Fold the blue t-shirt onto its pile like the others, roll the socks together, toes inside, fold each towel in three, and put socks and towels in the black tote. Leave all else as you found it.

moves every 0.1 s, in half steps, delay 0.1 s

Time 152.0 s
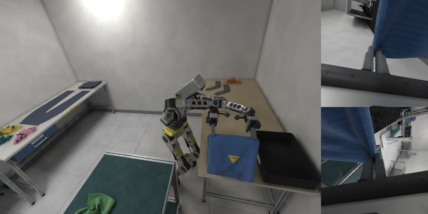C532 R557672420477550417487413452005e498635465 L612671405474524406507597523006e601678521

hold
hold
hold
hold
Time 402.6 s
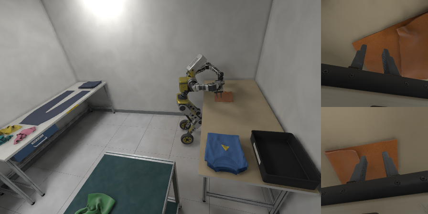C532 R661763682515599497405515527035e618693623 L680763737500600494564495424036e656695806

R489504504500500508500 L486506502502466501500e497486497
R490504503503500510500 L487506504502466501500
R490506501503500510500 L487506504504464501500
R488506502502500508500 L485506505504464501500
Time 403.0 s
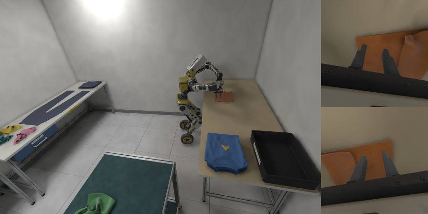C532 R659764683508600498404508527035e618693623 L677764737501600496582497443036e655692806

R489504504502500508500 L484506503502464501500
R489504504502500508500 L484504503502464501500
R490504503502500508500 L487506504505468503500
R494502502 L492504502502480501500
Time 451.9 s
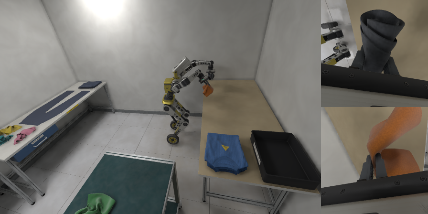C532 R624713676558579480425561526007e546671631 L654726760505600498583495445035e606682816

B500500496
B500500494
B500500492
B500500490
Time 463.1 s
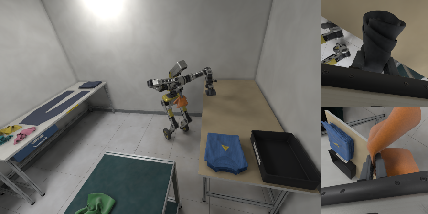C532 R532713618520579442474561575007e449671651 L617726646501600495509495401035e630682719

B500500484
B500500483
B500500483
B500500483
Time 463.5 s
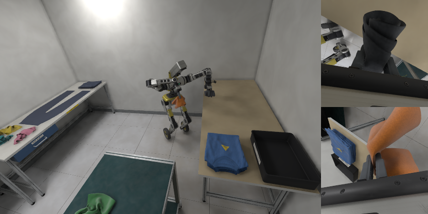C532 R526713617517579441478561576007e445671654 L612726642501600495504495400035e629682713

B500500484
B500500485
B500500486
B500500487
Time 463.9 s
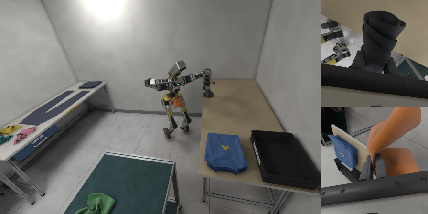C532 R520713617515579440482561577007e441671658 L607726637501600495499495400035e628682708

B500500489
B500500491
B500500494
B500500497
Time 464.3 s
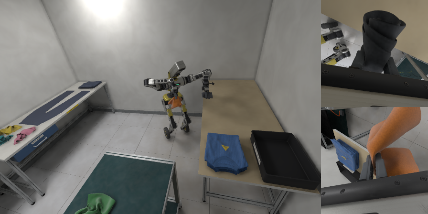C532 R516713617513579440484561577007e438671660 L603726634501600495496495400035e626682704

B500500499
B500500498
B500500496
B500500494
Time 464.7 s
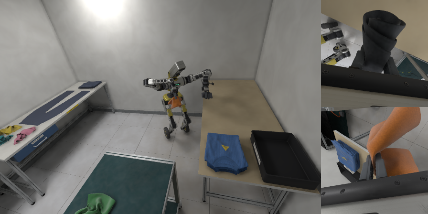C532 R515713617512579440485561578007e437671661 L603726634501600495495495400035e626682704

B500500492
B500500489
B500500487
B500500486
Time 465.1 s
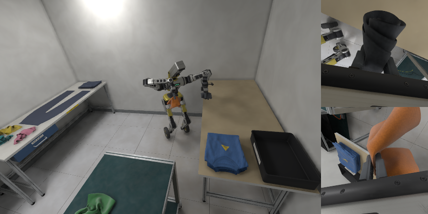C532 R512713617511579440487561578007e435671663 L600726632500600495493495400035e625682701

B500500485
B500500484
B500500483
B500500483
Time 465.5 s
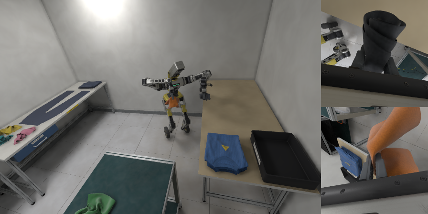C532 R507713617508579439490561578007e432671667 L595726628500600495488495401035e623682696

B500500483
B500500484
B500500485
B500500486
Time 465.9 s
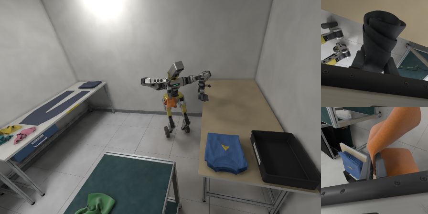C532 R500713618505579439494561579007e428671671 L589726624500600495483495402035e621682691

B500500487
B500500489
B500500491
B500500493
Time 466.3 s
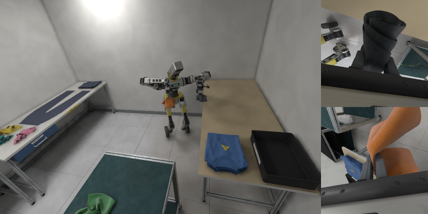C532 R495713619502579439497561579007e425671675 L584726622500600495479495402035e619682687

B500500496
B500500497
B500500490
B500500474
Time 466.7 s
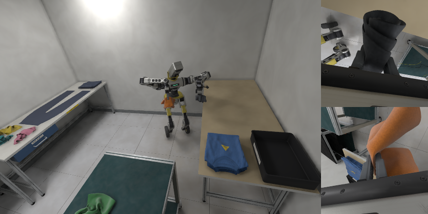C532 R494713619502579439499561579007e424671676 L583726621500600495478495403035e618682685

R498500501 L498500499 B500500458
R496500501 B500500450
L498500499 B500500453
B500500467
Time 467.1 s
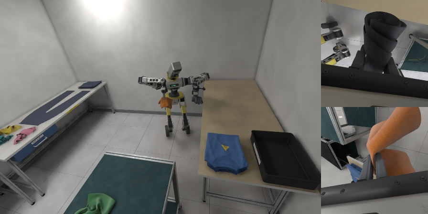C532 R480713622495579439507561579007e418671687 L569726614499600495467495406035e611682675

B501500486
R504498499 L504500501 B507500499
B518500502
B532500501
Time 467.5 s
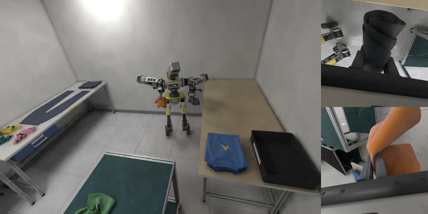C532 R473712624491579439512562578007e414671692 L561726611499600495462495408035e607682668

B543500500
B552500500
B559500500
B563500499
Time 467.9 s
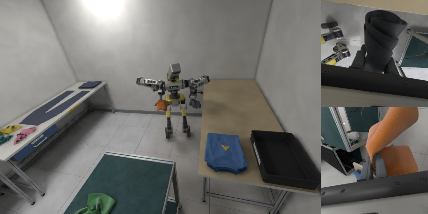C532 R473712607491579439512561578007e414671674 L561726593499600495462495408035e607682651

B565500499
B564500500
B561500500
B555500500
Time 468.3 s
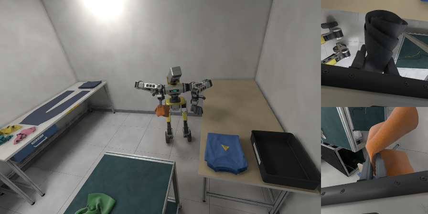C532 R472712579491579439512561578007e413671647 L560726565499600495462495408035e605682624

B546500500
B536500500
B525500500
B513500500
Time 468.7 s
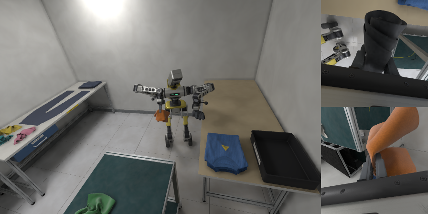C532 R471713558491579439512561578007e412671626 L559726544499600495462495408035e605682603

hold
hold
B500500500
B503500500
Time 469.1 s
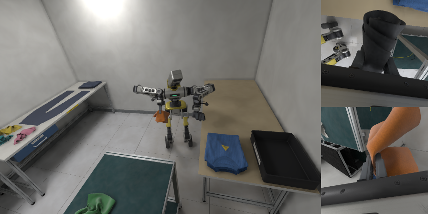C532 R471712555491579439512561578007e412671623 L559726542499600495462495408035e604682600

B504500500
L500500500 B504500500
B504500500
B505500500
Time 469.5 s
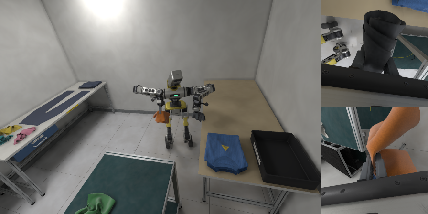C532 R471712554491579439512561578007e412671622 L559726540499600495462495408035e604682598

B505500500
B506500500
B506500500
B507500500
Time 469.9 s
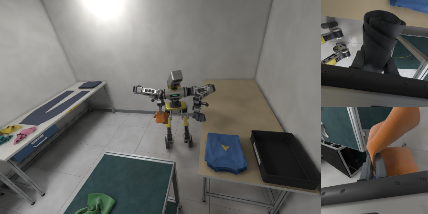C532 R471712552491579439512561578007e412671619 L559726538499600495462495408035e604682596

B507500500
B507500500
B508500500
B509500500
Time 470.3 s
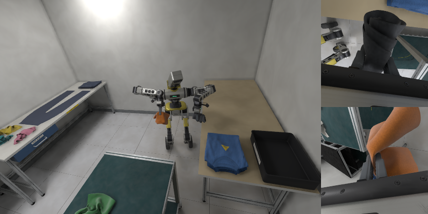C532 R471712549491579439512561578007e412671617 L559726535499600495462495408035e604682593

B509500500
B509500500
B509500500
B510500500
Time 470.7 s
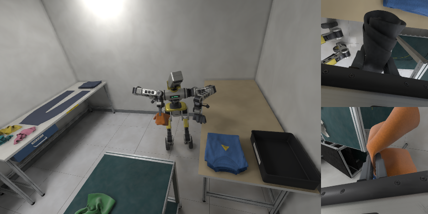C532 R470712545491579439512561578007e412671613 L559726531499600495462495408035e604682589

B510500500
B511500500
B511500500
B511500500
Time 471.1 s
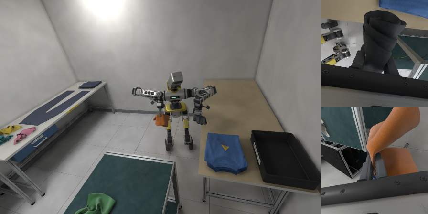C532 R470712541491579439512561578007e412671608 L558726527499600495462495408035e604682585

B511500500
B511500500
B511500500
B511500500
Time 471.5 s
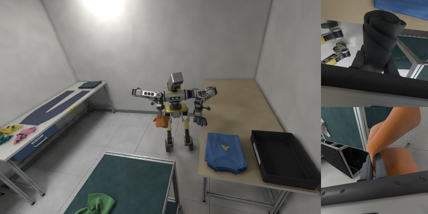C532 R470712536491579439512561578007e411671603 L558726522499600495462495408035e604682580

B511500500
B511500500
B511500500
B511500500
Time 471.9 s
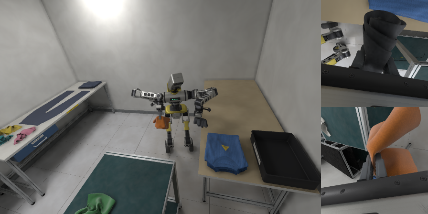C532 R470712531491579439512561578007e411671599 L558726517499600495462495408035e604682576

B511500500
B510500500
B510500500
B510500500
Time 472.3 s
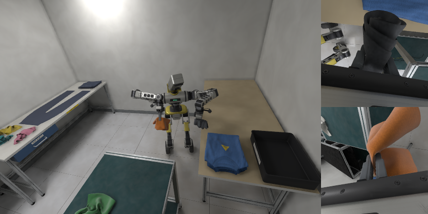C532 R470712526491579439512561578007e411671594 L558726513499600495462495408035e603682571

B510500500
B509500500
B508500500
B508500500
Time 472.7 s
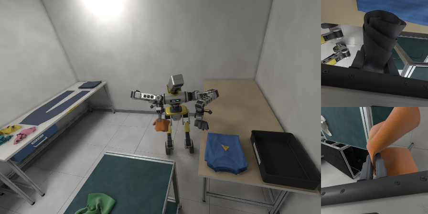C532 R470712522491579439512561578007e411671590 L558726509499600495462495408035e603682567

B508500500
B508500500
B507500500
B507500500
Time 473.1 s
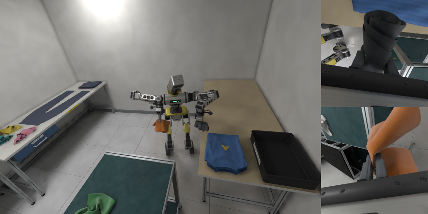C532 R469712519491579439512561578007e411671586 L558726505499600495462495408035e603682563

B506500500
B505500500
B505500500
B505500500
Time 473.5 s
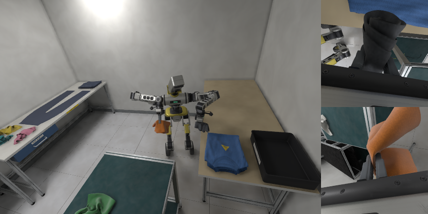C532 R469713516491579439512561578007e411671584 L557726503499600495462495408035e603682561

B504500500
B503500500
hold
B502500500
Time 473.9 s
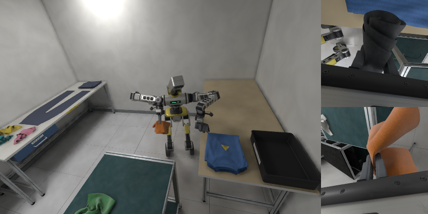C532 R469712514491579439512561578007e411671582 L557726501499600495462495408035e603682559

hold
hold
hold
B502500500
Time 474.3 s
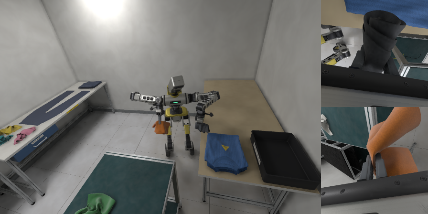C532 R469713514491579439512561578007e411671582 L557726500499600495462495408035e603682558

B504500500
B506500500
B507500500
B508500500
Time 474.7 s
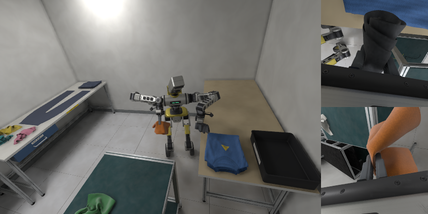C532 R469712512491579439512561578007e410671580 L557726499499600495462495408035e603682557

B508500500
B509500500
B510500500
B511500500
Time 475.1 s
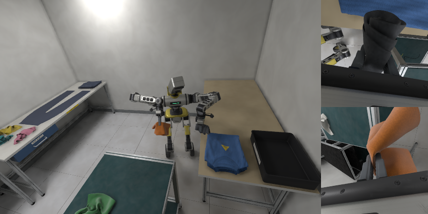C532 R469712509491579439512561578007e410671577 L557726495499600495462495408035e603682553

B510500500
B510500500
B509500500
B508500500
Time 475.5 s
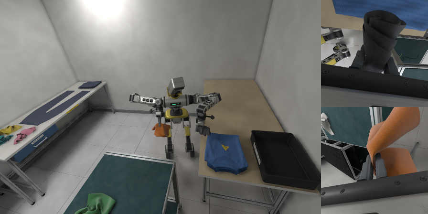C532 R469712504491579439512561578007e410671572 L557726491499600495462495408035e603682549

B507500500
B506500500
B504500500
B503500500
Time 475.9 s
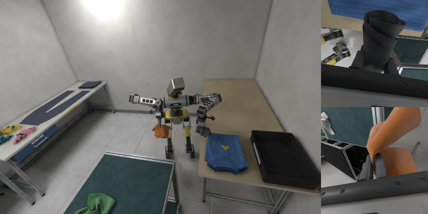C532 R469712501491579439512561578007e410671569 L557726488499600495462495408035e602682546

hold
hold
hold
hold
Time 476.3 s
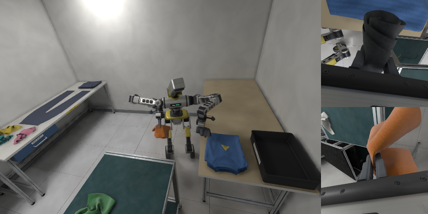C532 R469713500491579439512561578007e410671568 L557726487499600495462495408035e602682545

hold
hold
hold
hold
